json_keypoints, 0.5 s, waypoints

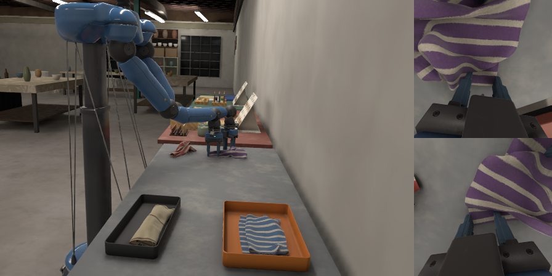R 474 178 814, 0 0 -100, 100 9 0, 44. L 563 304 815, 0 0 -100, -76 65 0, 44. Base. Camera 500 -1744 1342, -3 97 -22, 100 4 4
{"right": {"points": [474.4, 178.5, 933.8, 442.7, 175.6, 813.8, 506.2, 181.1, 813.8]}, "left": {"points": [562.7, 303.9, 934.9, 538.8, 324.3, 814.7, 587.2, 282.9, 815.0]}, "base": [0.0, 0.0, 0.000]}

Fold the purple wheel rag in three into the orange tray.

{"right": {"points": [477.3, 178.5, 932.5, 450.7, 176.0, 812.6, 503.4, 180.6, 812.4]}, "left": {"points": [564.6, 302.0, 931.5, 544.9, 318.4, 811.6, 583.4, 285.6, 811.4]}, "base": [0.0, 0.4, 0.000]}
